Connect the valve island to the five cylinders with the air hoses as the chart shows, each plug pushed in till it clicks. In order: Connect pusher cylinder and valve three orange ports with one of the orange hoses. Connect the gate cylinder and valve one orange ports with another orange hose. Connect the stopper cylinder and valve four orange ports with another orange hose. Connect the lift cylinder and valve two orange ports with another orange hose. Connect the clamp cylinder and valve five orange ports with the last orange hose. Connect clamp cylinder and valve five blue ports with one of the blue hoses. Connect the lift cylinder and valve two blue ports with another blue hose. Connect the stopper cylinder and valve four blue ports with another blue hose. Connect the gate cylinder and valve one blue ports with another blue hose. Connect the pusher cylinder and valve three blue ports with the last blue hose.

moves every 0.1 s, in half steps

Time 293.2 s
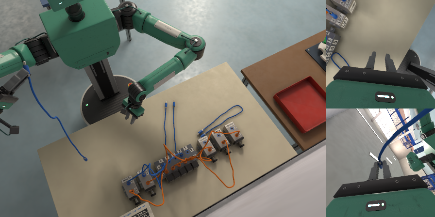C565 R401654353565484574480590538014e300701368 L457805373472592471428500569028e541752453

R563496556 L603498578502510498500e556498614
R568498563 L609498582502512498500e549502623
R576500567 L609498582502514498500e540500626
R584496572 L609498580502514498500e531496625
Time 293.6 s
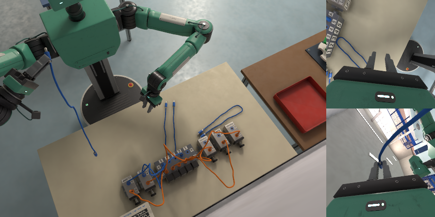C565 R416653365565484574480590538014e304697369 L480805390471592474434500575028e551752479

R589498579 L603498578502512498500
R591498581e551470497 L594498571502508498500
R593502581e557468497 L573498555502506498500
R591506581e560472498 L551500539
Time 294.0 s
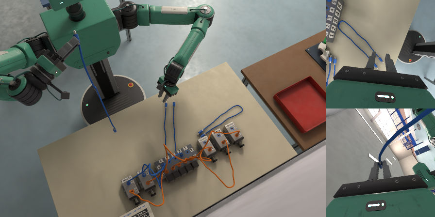C565 R436653382565484574479590538014e314691368 L500805404470592476439500579028e554751502

R585520574e561484494 L524500518
R578534570e557492491
R570550563e554502485 L498498500
R561566556e550512479
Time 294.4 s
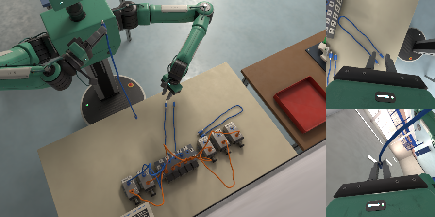C565 R454660397565483574479590538014e326689367 L503805407470593477439500579028e554751506

R546582544498500500500
R527592531
R498604504e499548468
R466612477498498500500e473554471
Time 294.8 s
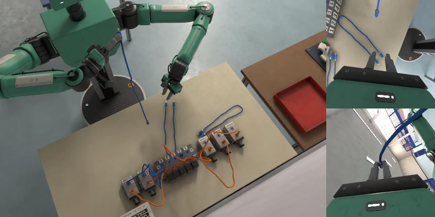C565 R461680403565484574480590538014e331696361 L503805407470593477439500579028e554751506

R438618456490494501500e454554478
R419624442482488504500e447546485
R408630433471480505500e452534494
R400634428461474508500e462526498 L498498502
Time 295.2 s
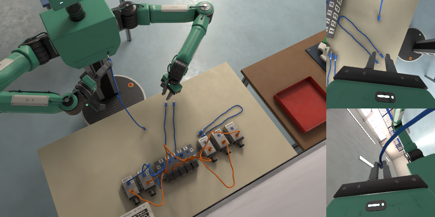C565 R446706391560494580476594525014e320706357 L503805407470593477439500579028e554751506

R397636424453468510500e474518500
R393634422447464511500e486512499
R391628420443462513500e496506498
R393622418441462513500e502502498
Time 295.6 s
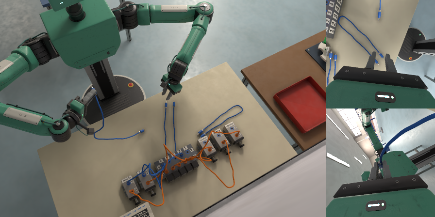C565 R424735374539528588468594484014e314710357 L503805407470593477439500579028e554751506

R399612420443462513500e506498499
R407600425447464513500e504498500
R420582434451468511500e504496500
R433566446457474508500e500496502
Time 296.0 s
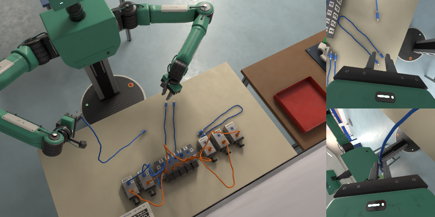C565 R405757358515562577471577444014e314710358 L503805407470593477439500579028e554751506

R450546459469480507500
R466528473480486504500
R485512487488494503500
hold
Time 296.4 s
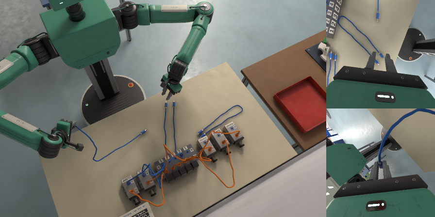C565 R398764352505574567475566429014e313710358 L503805407470593477439500579028e554751506

R498498502
hold
hold
hold
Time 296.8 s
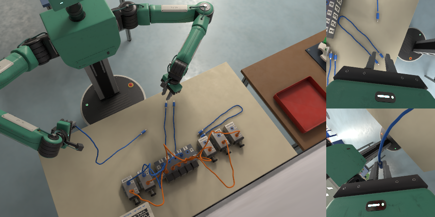C565 R398764352505574567475566429014e312710358 L503805407470593477439500579028e554751506

R498498500
R496498500 L498498500
hold
hold
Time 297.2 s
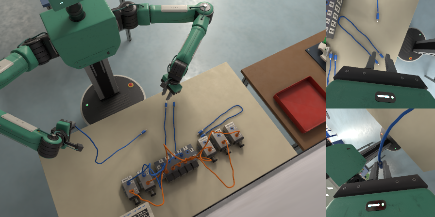C565 R397764351505574567475566429014e312710358 L503805406470593477439500579028e554751505

L498498502
hold
hold
hold
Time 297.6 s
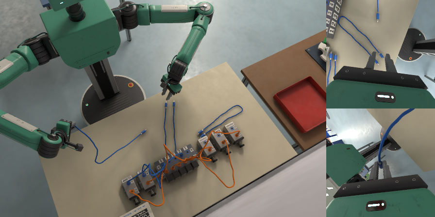C565 R397764352505574567475566429014e312710358 L503805406470593477439500579028e554751505

hold
hold
hold
hold
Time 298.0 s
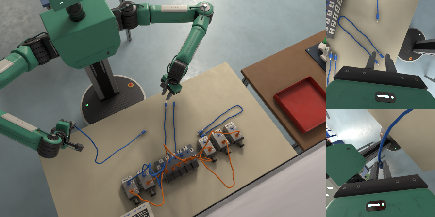C565 R397764351505574567475566429014e312710358 L503805406470593477439500579028e554751505

L496500500500500500496
L483502486502500498500
L467508469505500492500
L449516447512498483500
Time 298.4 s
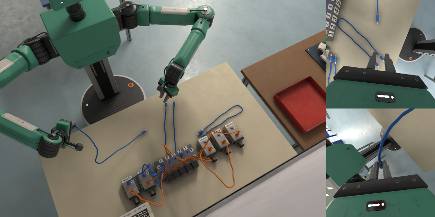C565 R397764352505574567475566429014e312710358 L498806402474594480439500579024e554751499

L434524432518498476500
L427530423525498466500
Re502502498 L427534423532496459500e430478299
L430536427534496455500e406478300
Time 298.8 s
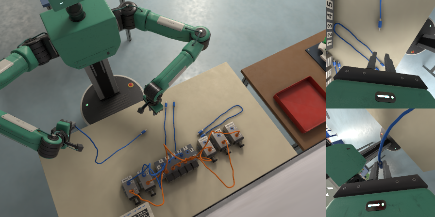C565 R397764351505574567475566429014e312710358 L484814385499600500437499578024e546749462

L434538432537496451500e381486314
L439548438537498451500
L445556443536498453500
L456558456530498463500
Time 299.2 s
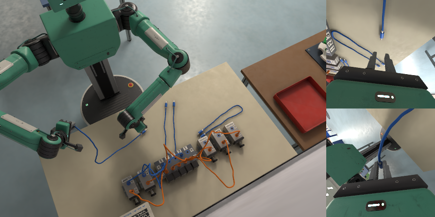C565 R397764351505574567475566429014e312710358 L471825372531591527435499576024e519749426

L466562473523498472500e391530424
L483556486511498485500e424514453
L495546493503500494500e458510476
L500528500
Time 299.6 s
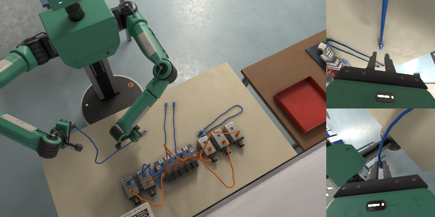C565 R397764351505574567475566429014e312709358 L468836368540585535434500575024e502753415

hold
L500498502
hold
hold
hold
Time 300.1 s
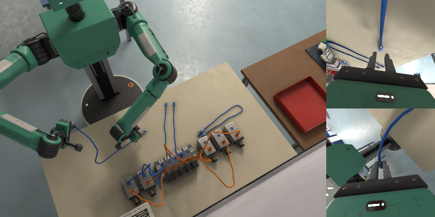C565 R397764351505574567475566429014e312710358 L467836368540585534434500576024e502754415

hold
L504498504
hold
hold
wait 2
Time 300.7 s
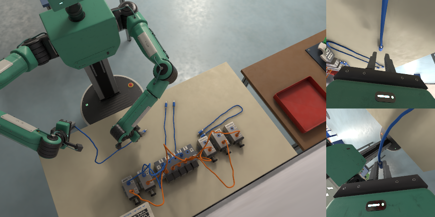C565 R397764351505574567475566429014e312710358 L468836368540585534434500575024e502754415

L504504504496498504500
L505512507491496509500
L507524507484494517500
L508530505482492520500
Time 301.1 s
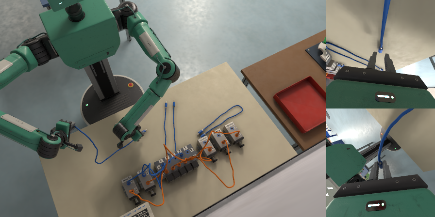C565 R397764351505574567475566429014e312710358 L469839369533589530433500574024e507755418

L506530505486494517500
L504526504491498509500
L500522504
L500516502
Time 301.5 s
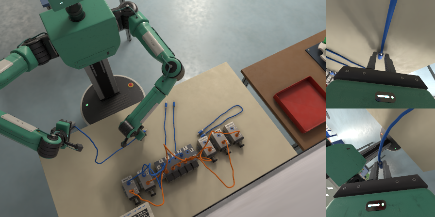C565 R397764351505574567475566429014e312710358 L469845369526594524431500572024e512758421

L502508502
hold
hold
hold
